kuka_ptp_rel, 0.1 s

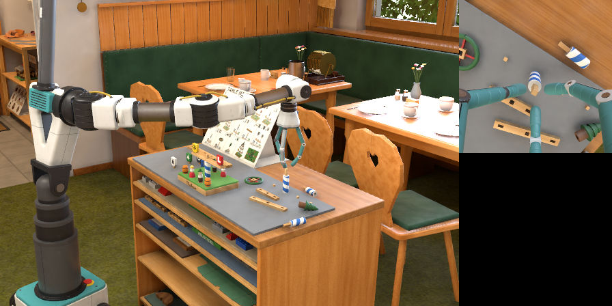R joints 101 58 -84 41 -96 97 -97, 646 -588 885, 0 0 -100, -18 -98 0, 28, tips 0 -20 199, 17 10 199, -18 10 199. Torso joints 242. Base. Camera -987 -1862 1628, 68 66 -32, 69 -72 0

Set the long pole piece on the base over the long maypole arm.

PTP_REL {A1 -1.00, A2 0.42, A3 0.10, A4 0.67, A5 0.30, A6 -0.83, A7 1.26}
GRIP(25.4)
SET_thumb({thumb_x 0.0, thumb_y -1.8, thumb_z 2.0})
SET_index({index_x 2.9, index_y 0.9, index_z 1.0})
SET_middle({middle_x -3.0, middle_y 2.0, middle_z 2.0})
